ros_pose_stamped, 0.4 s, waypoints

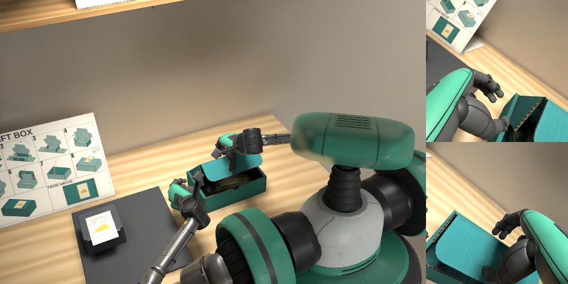R 519 14 1034, 21 -1 -98, 98 -1 21, 54, tips 15 12 124, 24 81 126, 7 81 125, -10 40 66, -22 39 59. L 527 144 974, 60 -64 -47, -72 -69 2, 31, tips 15 -24 124, 24 -70 125, 6 -70 125, -10 -40 66, -22 -39 59. Base. Camera -410 470 1912, 72 -32 -61, -43 -90 -4
right_pose: {position: {x: 0.5195, y: 0.0144, z: 1.0337}, orientation: {x: 0.707, y: 0.700, z: 0.070, w: 0.076}}
right_gripper: {position: 0.0540}
right_thumb: {thumb_x: 0.0150, thumb_y: 0.0120, thumb_z: 0.1243}
right_index: {index_x: 0.0237, index_y: 0.0807, index_z: 0.1259}
right_middle: {middle_x: 0.0065, middle_y: 0.0811, middle_z: 0.1254}
right_ring: {ring_x: -0.0099, ring_y: 0.0397, ring_z: 0.0656}
right_little: {little_x: -0.0217, little_y: 0.0395, little_z: 0.0591}
left_pose: {position: {x: 0.5265, y: 0.1442, z: 0.9743}, orientation: {x: 0.791, y: -0.332, z: 0.469, w: 0.209}}
left_gripper: {position: 0.0310}
left_thumb: {thumb_x: 0.0150, thumb_y: -0.0239, thumb_z: 0.1241}
left_index: {index_x: 0.0238, index_y: -0.0701, index_z: 0.1254}
left_middle: {middle_x: 0.0059, middle_y: -0.0697, middle_z: 0.1250}
left_ring: {ring_x: -0.0100, ring_y: -0.0404, ring_z: 0.0660}
left_little: {little_x: -0.0217, little_y: -0.0390, little_z: 0.0593}
base: {forward: 0.0000, left: 0.0000, turn_left: 0.000}

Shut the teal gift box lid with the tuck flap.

right_pose: {position: {x: 0.5202, y: 0.0142, z: 1.0328}, orientation: {x: 0.707, y: 0.700, z: 0.070, w: 0.077}}
right_gripper: {position: 0.0532}
right_thumb: {thumb_x: 0.0151, thumb_y: 0.0129, thumb_z: 0.1243}
right_index: {index_x: 0.0237, index_y: 0.0809, index_z: 0.1259}
right_ring: {ring_x: -0.0100, ring_y: 0.0398, ring_z: 0.0649}
right_little: {little_x: -0.0212, little_y: 0.0395, little_z: 0.0582}
left_pose: {position: {x: 0.5498, y: 0.1352, z: 0.9634}, orientation: {x: 0.798, y: -0.337, z: 0.443, w: 0.233}}
left_gripper: {position: 0.0306}
left_thumb: {thumb_x: 0.0151, thumb_y: -0.0238, thumb_z: 0.1239}
left_ring: {ring_x: -0.0101, ring_y: -0.0404, ring_z: 0.0660}
left_little: {little_x: -0.0212, little_y: -0.0395, little_z: 0.0590}
